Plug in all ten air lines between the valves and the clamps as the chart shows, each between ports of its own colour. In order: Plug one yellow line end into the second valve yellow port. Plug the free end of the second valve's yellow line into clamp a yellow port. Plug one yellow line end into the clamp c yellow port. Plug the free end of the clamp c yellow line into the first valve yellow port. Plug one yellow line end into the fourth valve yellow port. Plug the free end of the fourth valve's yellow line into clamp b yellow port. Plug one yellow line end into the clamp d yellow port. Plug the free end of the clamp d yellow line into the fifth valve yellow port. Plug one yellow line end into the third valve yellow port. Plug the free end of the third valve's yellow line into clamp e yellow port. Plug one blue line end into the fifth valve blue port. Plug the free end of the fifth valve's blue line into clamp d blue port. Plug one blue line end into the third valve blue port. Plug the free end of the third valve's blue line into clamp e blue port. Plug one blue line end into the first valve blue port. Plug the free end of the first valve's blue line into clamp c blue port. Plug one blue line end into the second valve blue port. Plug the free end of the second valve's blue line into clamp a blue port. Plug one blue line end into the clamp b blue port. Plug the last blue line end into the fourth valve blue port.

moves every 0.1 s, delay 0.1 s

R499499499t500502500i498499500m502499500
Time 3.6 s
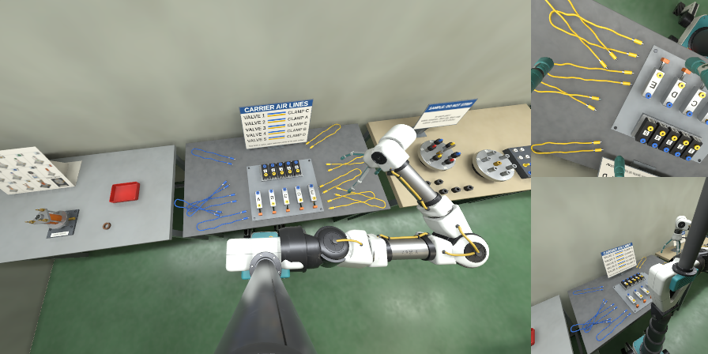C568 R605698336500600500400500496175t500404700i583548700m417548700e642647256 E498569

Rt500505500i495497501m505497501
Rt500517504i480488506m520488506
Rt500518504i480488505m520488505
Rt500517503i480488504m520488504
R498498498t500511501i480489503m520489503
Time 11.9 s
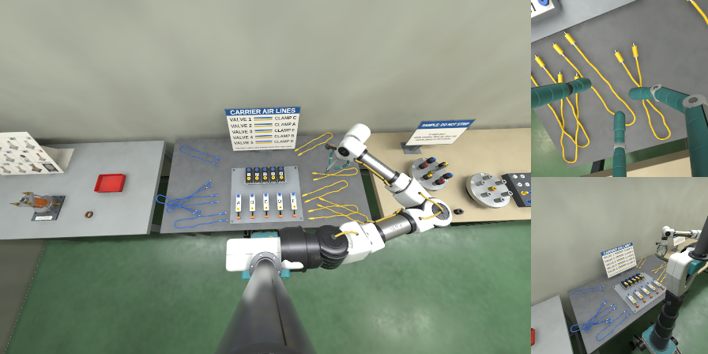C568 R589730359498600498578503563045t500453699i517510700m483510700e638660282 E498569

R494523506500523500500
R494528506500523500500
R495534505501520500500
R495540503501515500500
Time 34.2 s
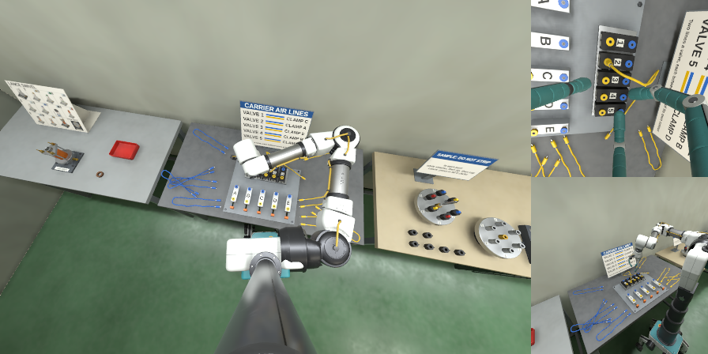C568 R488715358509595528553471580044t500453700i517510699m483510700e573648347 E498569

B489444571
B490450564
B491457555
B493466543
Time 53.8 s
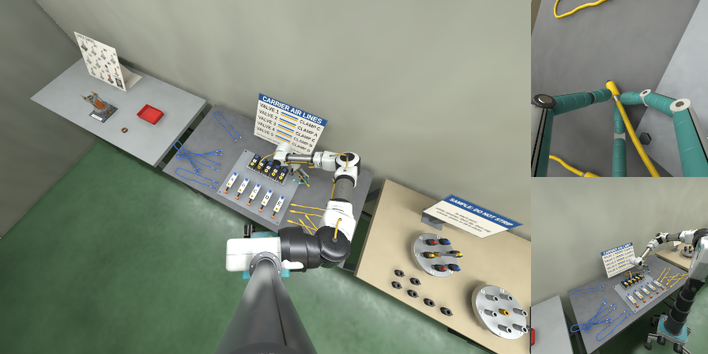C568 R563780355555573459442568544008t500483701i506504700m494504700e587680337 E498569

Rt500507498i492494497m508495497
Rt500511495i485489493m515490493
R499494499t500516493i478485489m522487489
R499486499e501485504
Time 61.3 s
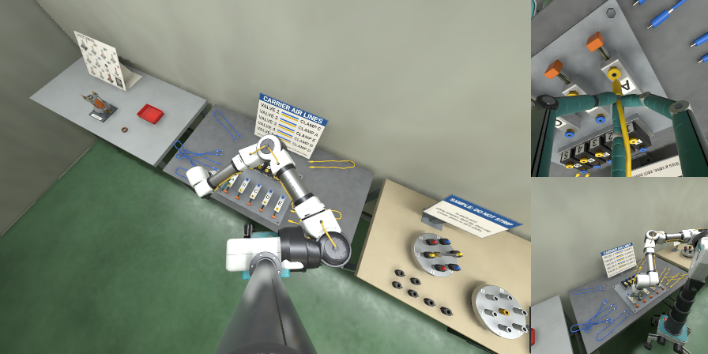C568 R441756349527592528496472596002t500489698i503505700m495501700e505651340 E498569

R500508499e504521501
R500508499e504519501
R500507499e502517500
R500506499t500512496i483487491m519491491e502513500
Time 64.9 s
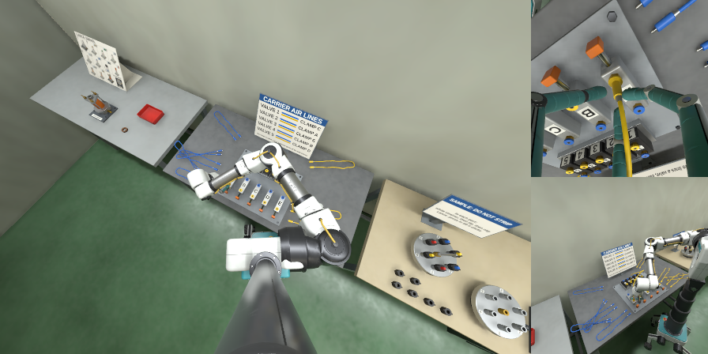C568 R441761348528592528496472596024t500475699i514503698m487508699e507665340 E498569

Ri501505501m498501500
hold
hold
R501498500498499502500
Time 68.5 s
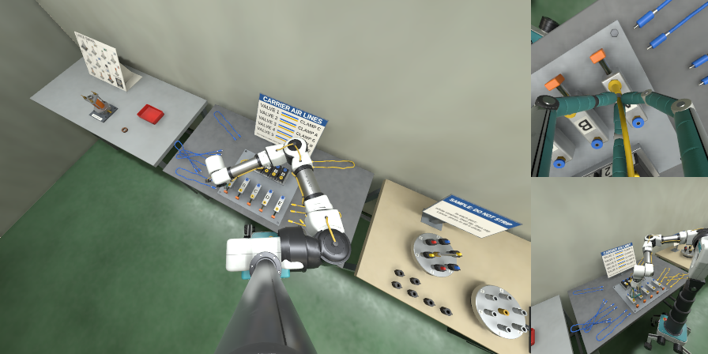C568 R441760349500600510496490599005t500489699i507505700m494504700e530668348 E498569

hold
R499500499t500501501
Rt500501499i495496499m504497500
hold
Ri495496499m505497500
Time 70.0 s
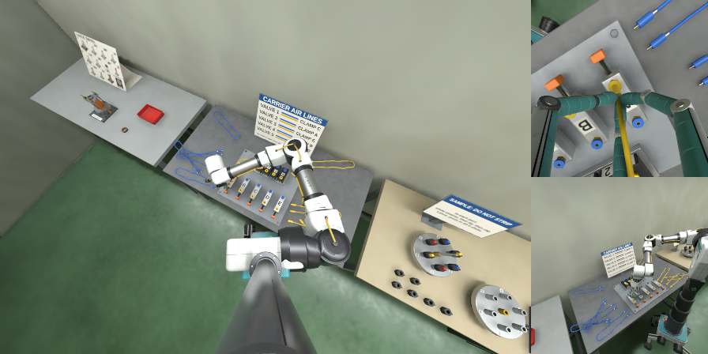C568 R441760349500600510496490599005t500488699i507505699m495504699e530668348 E498569

Rt500494500i506504500m494503500
Rt500490502i508504501m492504501
Rm492504501
Ri504501501
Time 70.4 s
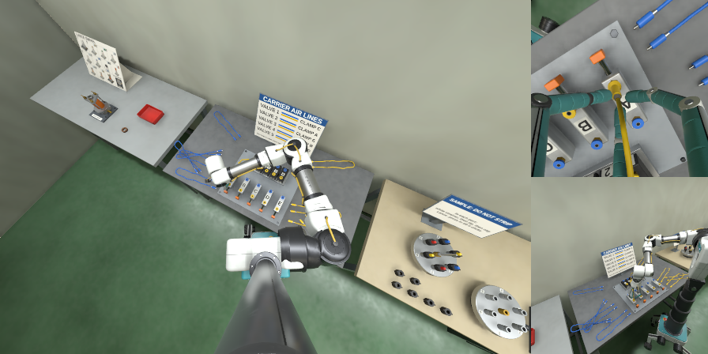C568 R441760349500600510496490599024t500478699i515510699m487508699e530668348 E498569

hold
hold
Rm499500500
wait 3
R500499499501500501500
hold
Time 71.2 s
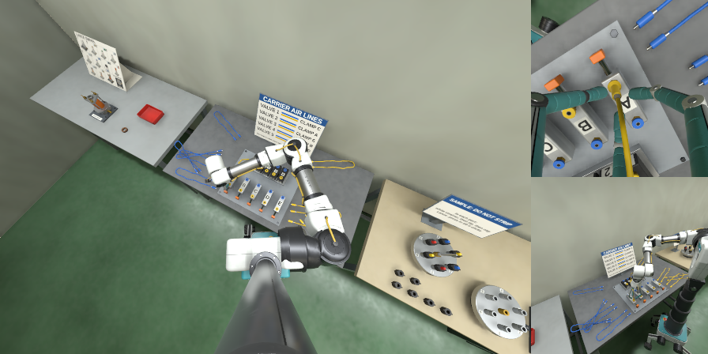C568 R441760349500600510496490599030t500476699i517510700m483510700e531668348 E498569

hold
hold
Rt500505501i494496500m505497501
Ri495497501
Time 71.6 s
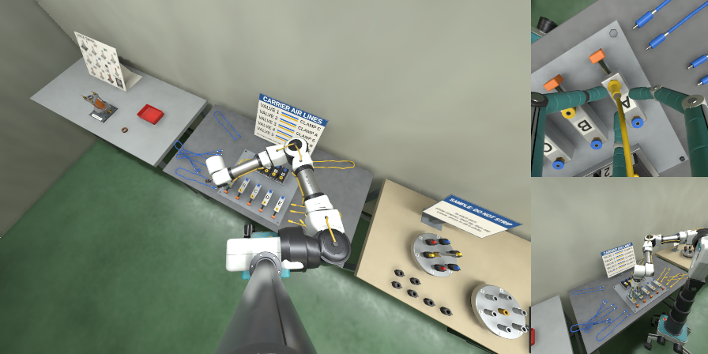C568 R441760349499599510496489599030t500476699i517510700m483510700e531668348 E498569

Rt500506500i494497500m506497500
Rt500508499i493496499m507496499
Rt500508499i493496499m507496499
hold
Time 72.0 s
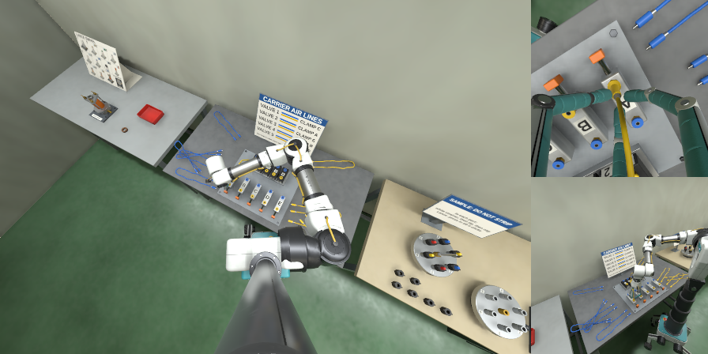C568 R441760349499599510496490599010t500486700i508505700m491505700e531668348 E498569

hold
Rt500503500
Rt500504500
Rt500505499
hold
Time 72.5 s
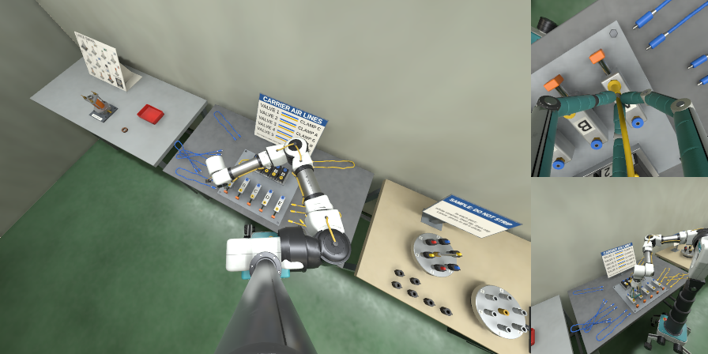C568 R441760349499599510496490599005t500489700i507505700m494504700e531668348 E498569

Rt500505498
hold
Rt500501500i497497500m502498500
Ri495496500m504497500
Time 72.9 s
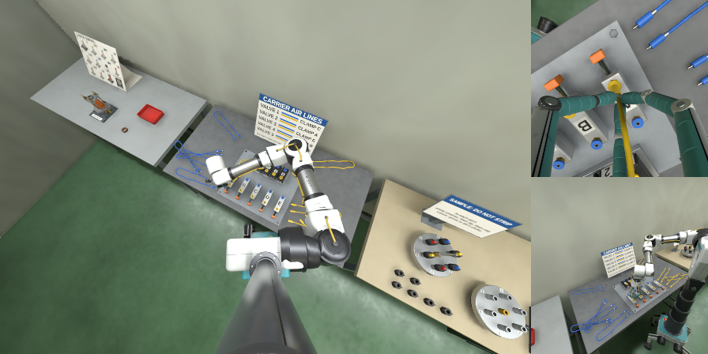C568 R441760349499599510496489599004t500488700i506504701m495503700e531668348 E498569

hold
Rt500502499i498499498m506496499
Rt500504498i495497497m504498498
Rt500511496i486492494m512493494
Rt500517494i478488490m519489490
Rm519489491
hold
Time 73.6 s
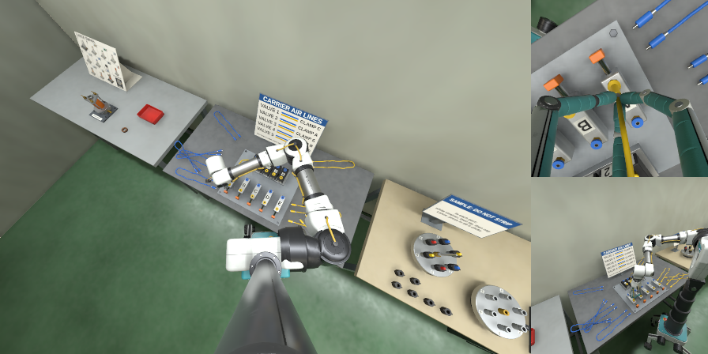C568 R441760349499599510496490599002t500489700i506504700m496503700e531668348 E498569

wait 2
Rt500515494i480488491m517489491
R499500499t500510497i487492495m510493495
R499502499t500509497m510494496
R499503499t500510497m510493495
R499504499t500511496i485491494m512492494
R499505499t500512496i484490493m513492494
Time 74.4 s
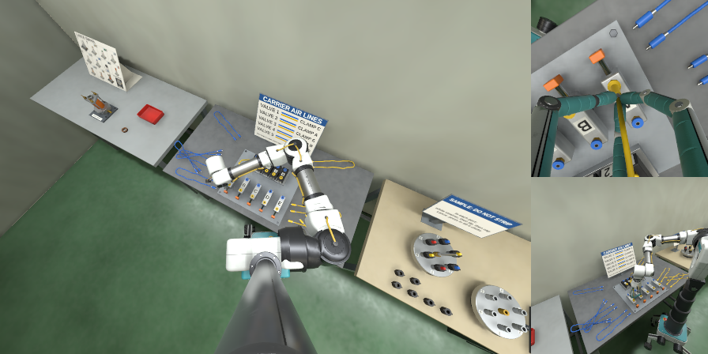C568 R441760350499599511496489599002t500489700i506504700m496503700e531668348 E498569

Rt500513495i482490492m515491493
Rt500514495i481489492m516490492
Rt500515495i480488491m517489492
Rt500516494i479487490m519488491
Rt500517494i477486490m520487490
R499504498t500518493i476486489m521487489
R499506496t500519493i475485488m522486489
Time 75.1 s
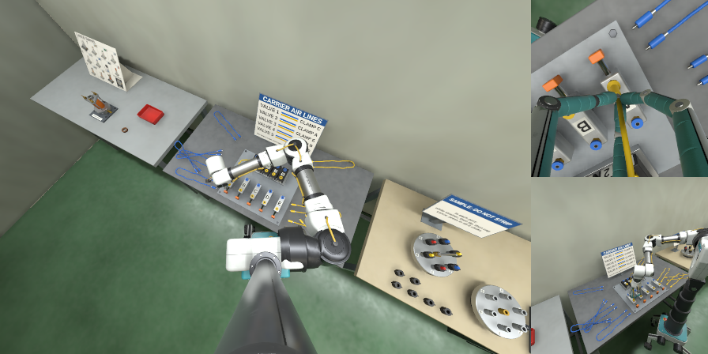C568 R441760350499599511496489599002t500489699i506504700m497503700e531668348 E498569

R499507494t500520492i473484487m524485487
R499508494t500521492
R499508494
hold
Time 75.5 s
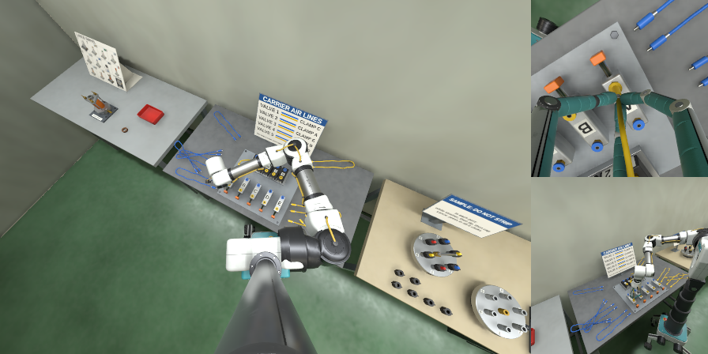C568 R440761349499599511496489599001t500490699i505504700m497503699e530669348 E498569

Rm524484487
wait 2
R500503499
R500500501
R500497502
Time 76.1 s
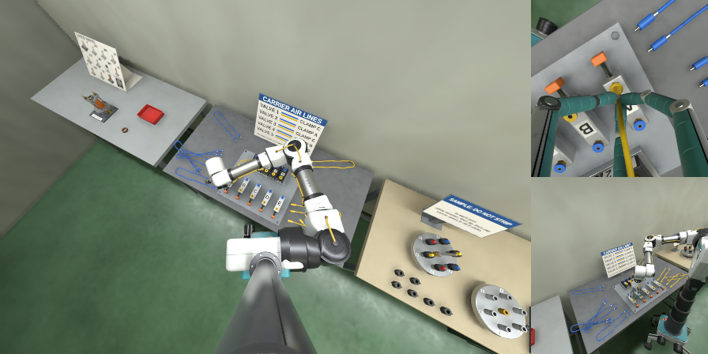C568 R440761349499599511496489599001t500490699i505504700m497503699e530669348 E498569

R500495503e500495501
Re500495501
Rt500517493i477486489m519488490
R499497500500500500500t500512496i484490493m512492494
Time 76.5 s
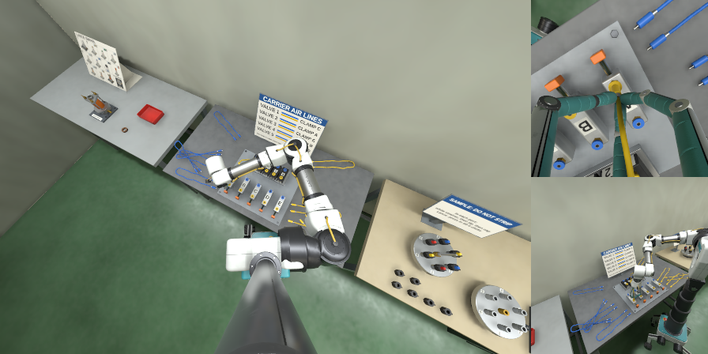C568 R441760349499599510496490599001t500489699i505504700m498502699e531667348 E498569

Rt500509497i488493495m508494496
hold
Rt500494499i505502499m495503499
Rt500494500
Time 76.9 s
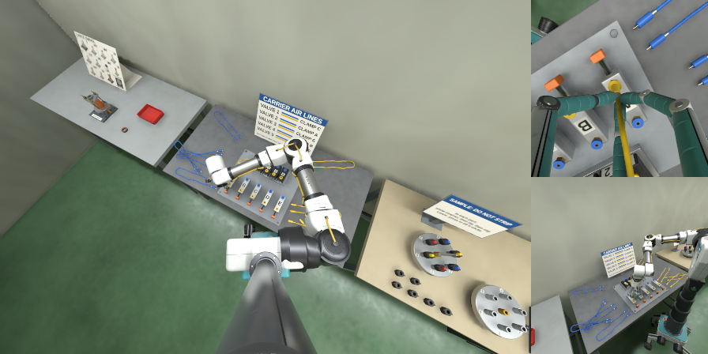C568 R441760349499600510496490599002t500488700i506503700m497502700e531667348 E498569

Rt500494500m495503499
Rt500491501i506504501m493504501
Rt500491501i507505501m492504501
Rt500491501m492504501
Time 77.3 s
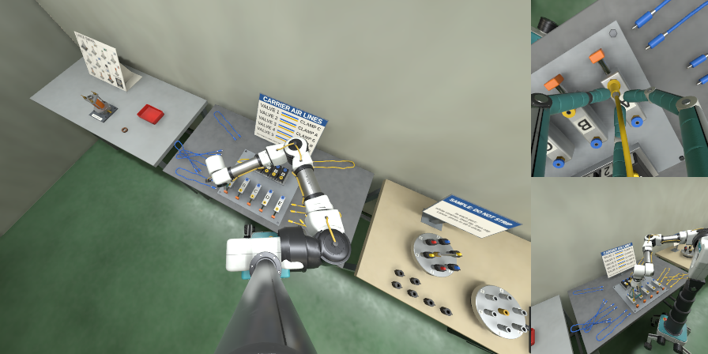C568 R441759349499599510496490599023t500476700i514508700m488508699e531667348 E498569

Rt500491500
Rt500492500
Rt500492500
Rt500491500
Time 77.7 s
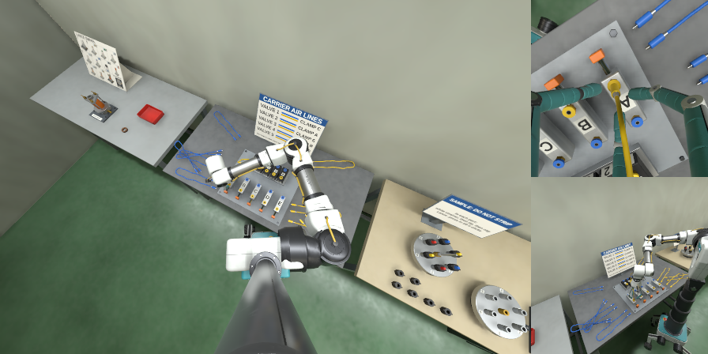C568 R441759349499599510496490599035t500467700i517510700m483510700e531667348 E498569

Rt500491500
Rt500492500
Rt500494500
hold
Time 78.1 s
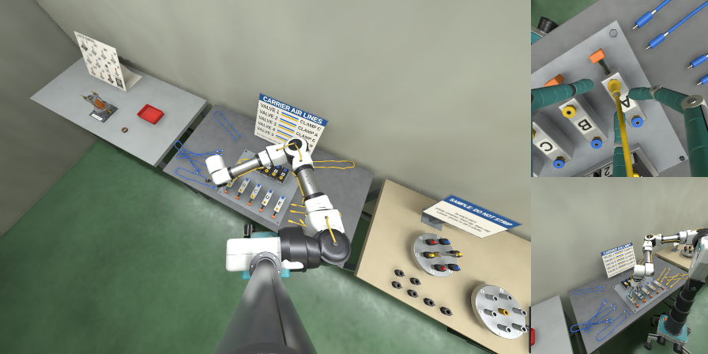C568 R441759349499599510496490599043t500455700i517510700m483510700e531667348 E498569

R499498499
R499489499
R499478499
R499468499
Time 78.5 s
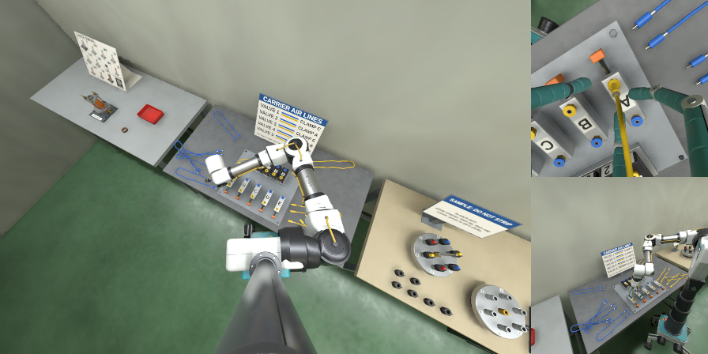C568 R441756349499599510496490599044t500453700i517510700m483510700e531666348 E498569

R499462498
R499456499e503473503
R499451499
R499446499
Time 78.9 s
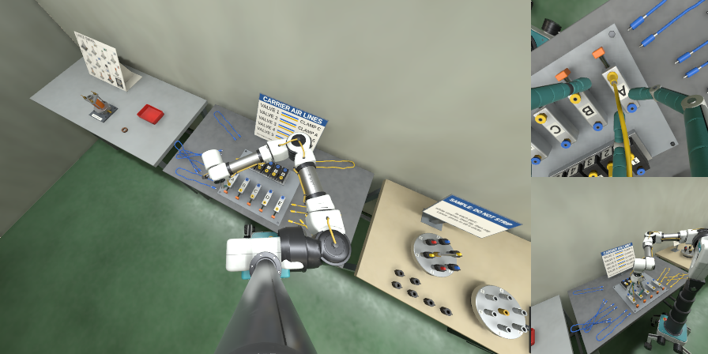C568 R441742349499599510496490599045t500453700i517510700m483510700e532657349 E498569

R499442499
R499442498
R499445498
R499454498
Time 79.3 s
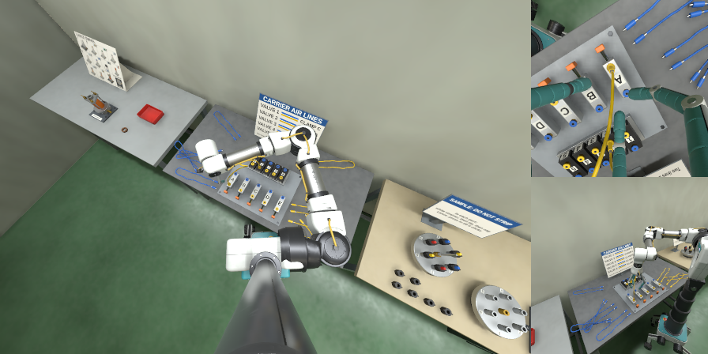C568 R441723349499599510496490599045t500453700i517510700m483510700e533647349 E498569

R499464499
R499478499
R498489499
hold
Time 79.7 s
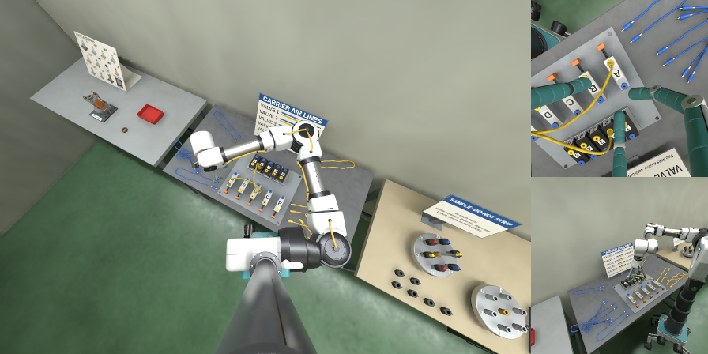C568 R441713349499599510496490599045t500453700i517510700m483510700e533642349 E498569

hold
hold
hold
hold
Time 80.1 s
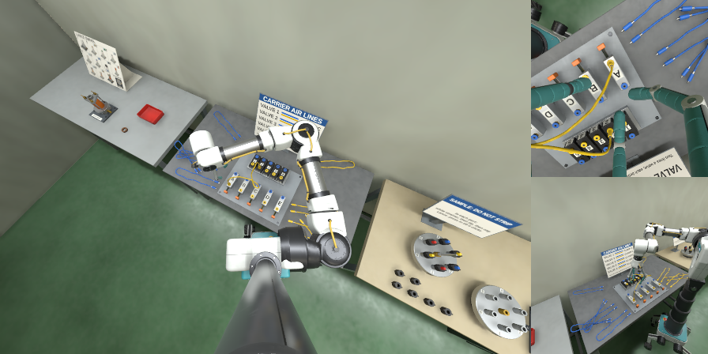C568 R441713349499599510496490599045t500453700i517510700m483510700e533642349 E498569

hold
hold
R505499500500502500500
R512500502499505500500
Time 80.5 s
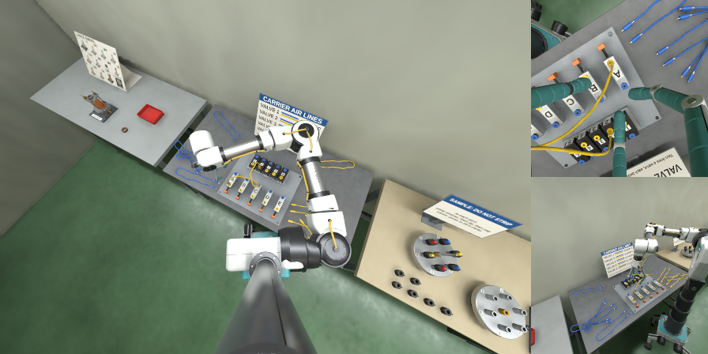C568 R441713349499599510496490599045t500453700i517510700m483510700e533642349 E498569

R520500504499507500500e518497502
R526500506498510500500
R535500508498513500500
R545500510497517500500
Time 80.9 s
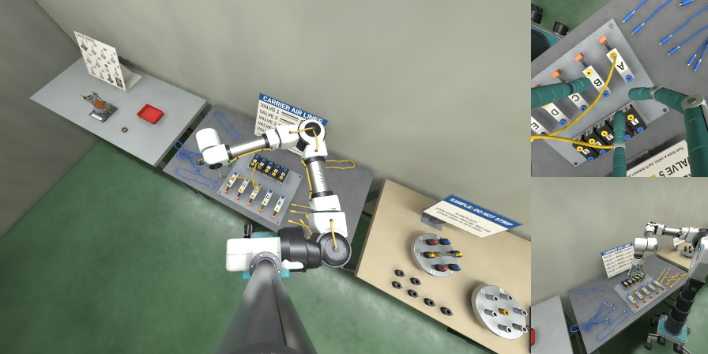C568 R450713351500600508507492599045t500453700i517510700m483510700e542641350 E498569

R554501513496520500500
R559501514495522500500
R561501514495522501500
R561501514496522501500
